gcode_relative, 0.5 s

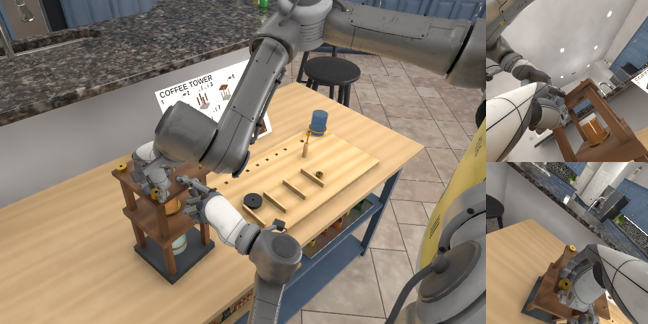R 604 143 322, 0 -1 -100, 97 -23 0, 23, tips 16 32 134, 26 71 135, 6 70 134, -11 44 67. L 569 90 251, 87 6 -49, -49 -4 -87, 0, tips 27 -85 102, 31 -119 131, 5 -44 70, -11 -40 63. Base. Camera 186 463 836, 42 -64 -65, -83 -56 2

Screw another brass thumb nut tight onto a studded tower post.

T1 G91 G1 X2.5 Y-1.7 Z1.2 A0.2 B0.2 C59.1 S19.1
T1 M100 (thumb) 0.5 3.7 1.0
T1 M100 (index) 0.0 -5.7 0.0
T1 M100 (middle) 1.0 -1.3 1.0
T1 M100 (ring) 0.0 0.0 4.3
T2 G91 G1 X0.1 Y-0.3 Z0.0
